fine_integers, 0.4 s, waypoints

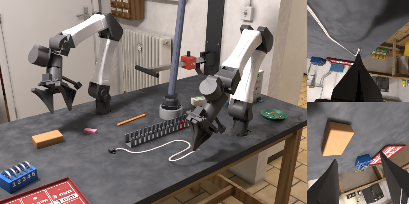R 322 -333 116, 55 25 -79, -7 96 26, 75. L 325 178 52, 58 -40 -71, 58 82 1, 0. Camera 1270 355 605, -88 -30 -38, -33 95 0
32237,-33291,11631,174,25273,3628,7500,32507,17799,5209,7228,22727,-2849,0

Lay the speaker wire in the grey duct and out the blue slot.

32237,-33290,11631,174,25273,3628,7500,27522,17078,18370,6508,21224,-3156,5
